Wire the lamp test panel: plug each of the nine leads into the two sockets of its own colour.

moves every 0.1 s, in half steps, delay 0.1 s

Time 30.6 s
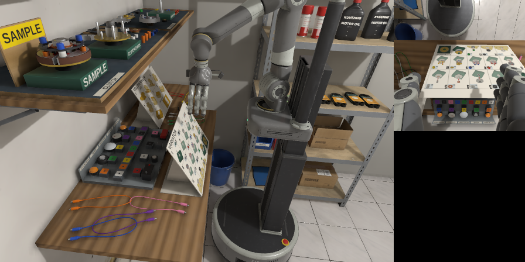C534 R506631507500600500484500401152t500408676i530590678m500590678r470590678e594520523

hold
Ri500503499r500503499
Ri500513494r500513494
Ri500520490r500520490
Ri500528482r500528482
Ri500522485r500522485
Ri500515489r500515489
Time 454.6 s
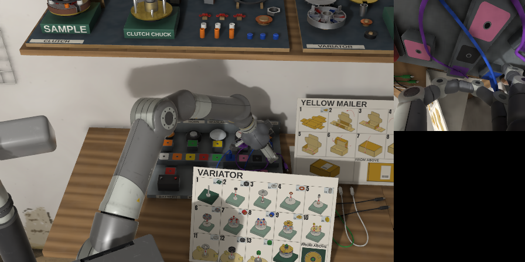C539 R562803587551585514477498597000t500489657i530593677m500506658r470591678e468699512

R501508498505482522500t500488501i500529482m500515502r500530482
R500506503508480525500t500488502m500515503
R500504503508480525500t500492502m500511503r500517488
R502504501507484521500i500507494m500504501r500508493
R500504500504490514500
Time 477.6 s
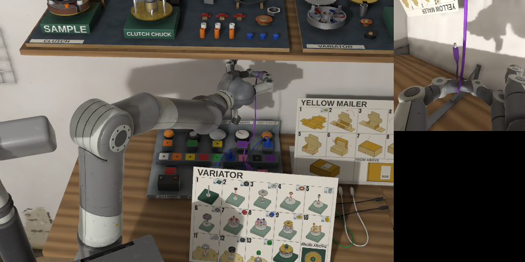C539 R544705570563506577423510563000t500489658i530603674m500506660r470595676e449653446

hold
hold
hold
hold
hold
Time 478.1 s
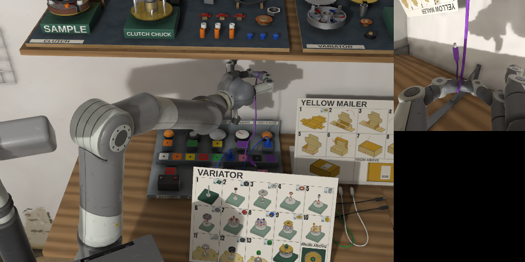C539 R544705570563505577423510563000t500489658i530603674m500506660r470595676e449653446

hold
hold
hold
hold
hold
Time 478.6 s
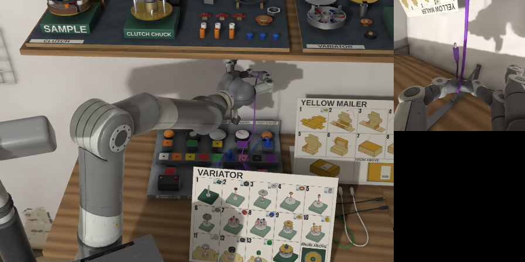C539 R544705570563506577423510563000t500489658i530603674m500506660r470595676e449653446

hold
hold
hold
hold
hold
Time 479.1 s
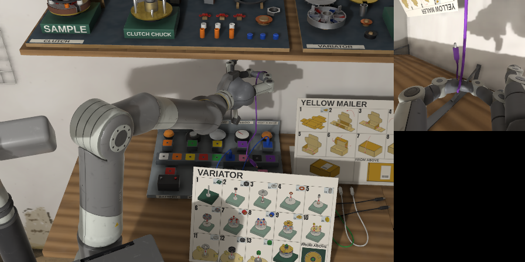C539 R544705570563506577423510563000t500489658i530603674m500506660r470595676e449653446

hold
hold
hold
hold
hold
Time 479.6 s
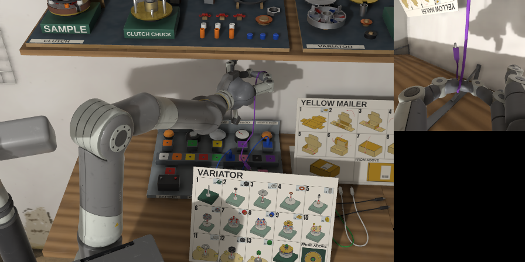C539 R544705570563506577423510563000t500489658i530603674m500506660r470595676e449653446

hold
hold
hold
hold
hold
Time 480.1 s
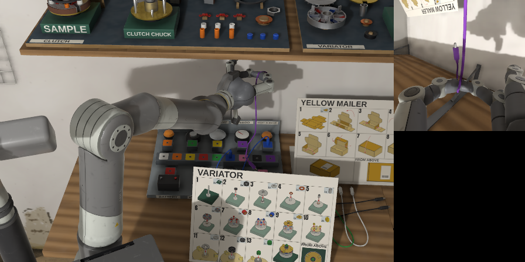C539 R544705570563506577423510563000t500489658i530603674m500506660r470595676e449653446

hold
hold
hold
hold
hold
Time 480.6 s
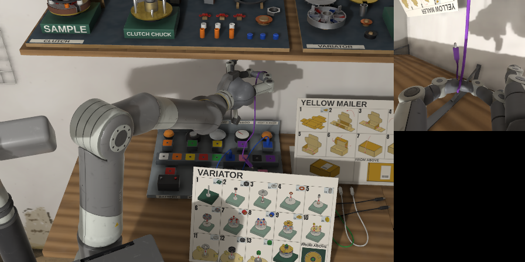C539 R544705570563506577423510563000t500489658i530603674m500506660r470595676e449653446

hold
hold
hold
hold
hold
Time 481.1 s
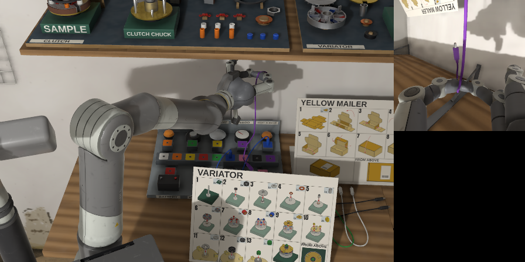C539 R544705570563506577423510563000t500489658i530603674m500506660r470595676e449653446

hold
hold
hold
hold
hold
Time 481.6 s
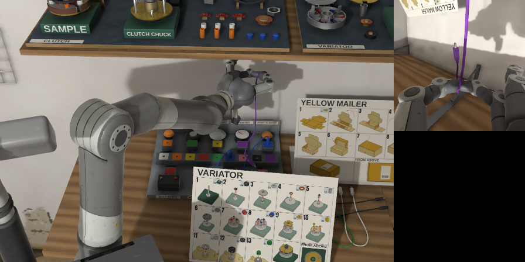C539 R544705570563506577423510563000t500489658i530603674m500506660r470595676e449653446

hold
hold
hold
hold
hold
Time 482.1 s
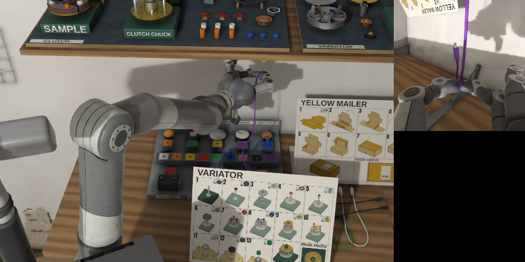C539 R544705570563506577423510563000t500489658i530603674m500506660r470595676e449653446

hold
hold
hold
hold
hold
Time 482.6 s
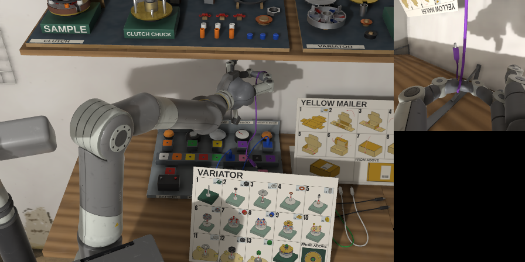C539 R544705570563506577423510563000t500489658i530603674m500506660r470595676e449653446

hold
hold
hold
hold
hold
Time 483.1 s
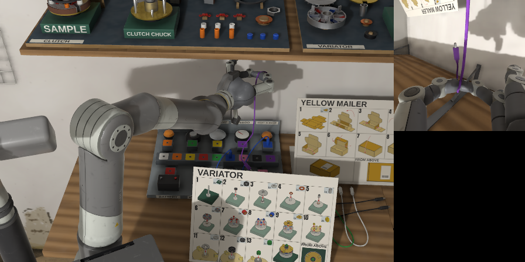C539 R544705570563506577423510563000t500489658i530603674m500506660r470595676e449653446

hold
hold
hold
hold
hold
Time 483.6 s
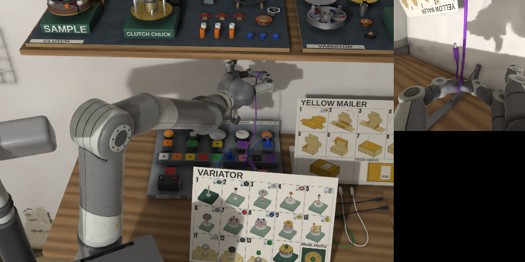C539 R544705570563506577423510563000t500489658i530603674m500506660r470595676e449653446

hold
hold
hold
hold
hold
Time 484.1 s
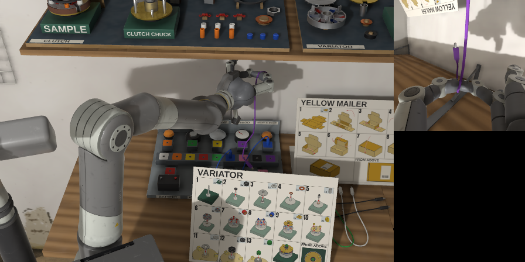C539 R544705570563506577423510563000t500489658i530603674m500506660r470595676e449653446

hold
hold
hold
hold
hold
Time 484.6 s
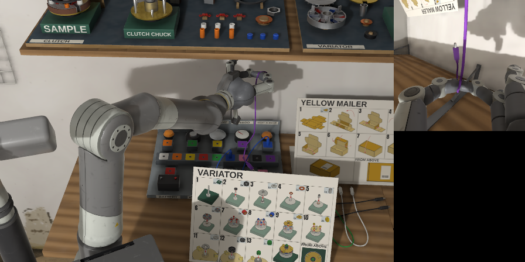C539 R544705570563506577423510563000t500489658i530603674m500506660r470595676e449653446

hold
hold
hold
hold
hold
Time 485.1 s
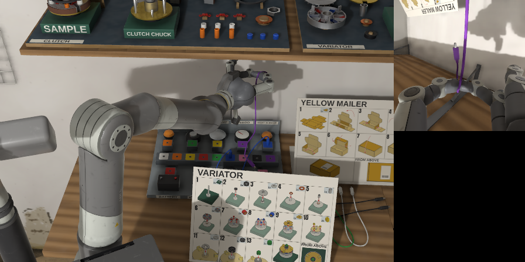C539 R544705570563506577423510563000t500489658i530603674m500506660r470595676e449653446

hold
hold
hold
hold
hold
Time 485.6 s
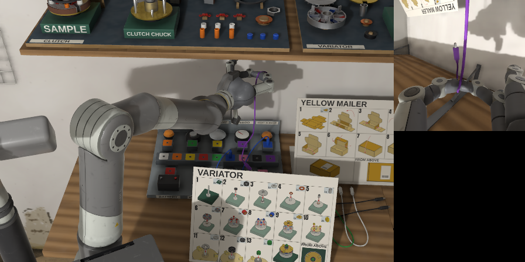C539 R544705570563506577423510563000t500489658i530603674m500506660r470595676e449653446

hold
hold
hold
hold
hold
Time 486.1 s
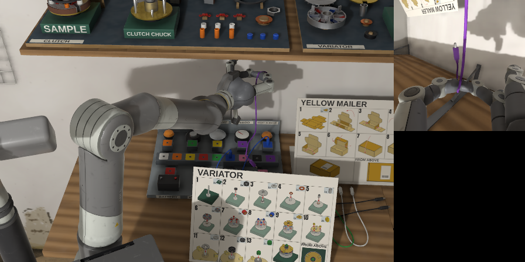C539 R544705570563506577423510563000t500489658i530603674m500506660r470595676e449653446

hold
hold
hold
hold
hold
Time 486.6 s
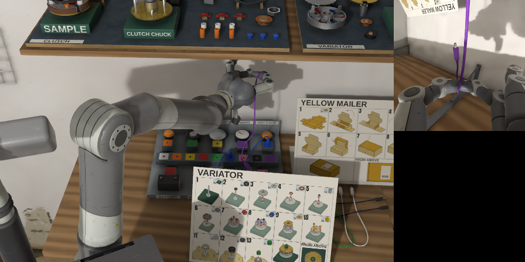C539 R544705570563506577423510563000t500489658i530603674m500506660r470595676e449653446

hold
hold
hold
hold
hold
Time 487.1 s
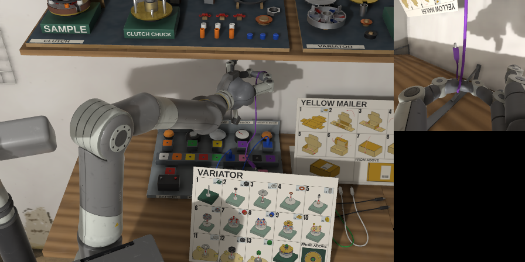C539 R544705570563506577423510563000t500489658i530603674m500506660r470595676e449653446

hold
hold
R480498502
R459498503502500501500
R439498502503502503500
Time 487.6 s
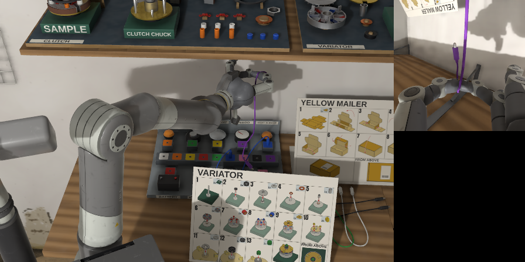C539 R543705570563506577423510563000t500489658i530603674m500506660r470595676e449653446

R431500503505502504500
R427500505505502504500
R427500505503500505500
R425498504503500505500
R425498504505500504500
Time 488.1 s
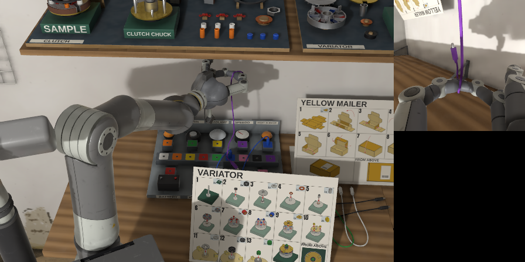C539 R522705571564505577423504564000t500489658i530603674m500506660r470595676e441652439

R425500507503500503500
R427500508503500503500
R427502508503498503500e479500488
R427502508502494501500
R428500506500492500500
